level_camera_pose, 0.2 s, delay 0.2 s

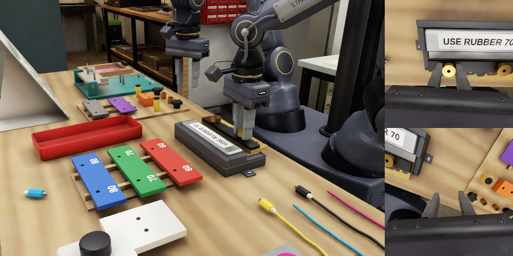R -11 268 947, 0 100 0, -86 0 51, 38. L 117 317 720, 0 100 0, -44 0 90, 26. Base. Camera 1243, 0 40 92, 100 -1 0
R497567487500600500414500551038 L529579430500600500456500590026 B500500500

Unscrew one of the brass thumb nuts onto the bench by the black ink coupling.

L529579430500600500401500512000
